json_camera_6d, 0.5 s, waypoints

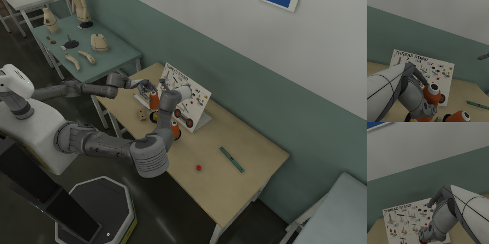R -28 -166 1183, -30 -12 95, 92 -30 25, 38, tips 12 13 134, 16 88 136, 7 47 80, -11 43 71. L -177 -155 1327, 65 73 22, -54 65 -54, 30, tips 13 -17 134, 17 -79 135, 7 -48 68, -11 -47 60. Base. Camera 1192, 0 -64 -77
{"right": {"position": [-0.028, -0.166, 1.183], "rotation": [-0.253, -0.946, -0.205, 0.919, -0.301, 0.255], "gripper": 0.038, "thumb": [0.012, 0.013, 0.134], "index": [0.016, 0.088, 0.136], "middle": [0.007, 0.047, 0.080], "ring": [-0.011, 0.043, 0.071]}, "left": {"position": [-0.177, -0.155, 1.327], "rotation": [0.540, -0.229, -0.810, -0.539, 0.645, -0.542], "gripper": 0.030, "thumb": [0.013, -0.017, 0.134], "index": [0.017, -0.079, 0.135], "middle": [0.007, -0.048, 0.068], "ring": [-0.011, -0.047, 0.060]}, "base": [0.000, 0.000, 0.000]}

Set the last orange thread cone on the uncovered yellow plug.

{"right": {"position": [-0.028, -0.166, 1.183], "rotation": [-0.252, -0.946, -0.206, 0.919, -0.301, 0.255], "gripper": 0.038, "thumb": [0.012, 0.014, 0.134], "index": [0.016, 0.088, 0.136], "middle": [0.007, 0.047, 0.080], "ring": [-0.011, 0.044, 0.070]}, "left": {"position": [-0.172, -0.114, 1.378], "rotation": [0.569, -0.171, -0.804, -0.542, 0.658, -0.524], "gripper": 0.015, "thumb": [0.015, -0.039, 0.130], "index": [0.019, -0.058, 0.130], "middle": [0.007, -0.048, 0.068], "ring": [-0.011, -0.047, 0.060]}, "base": [0.000, 0.000, 0.000]}
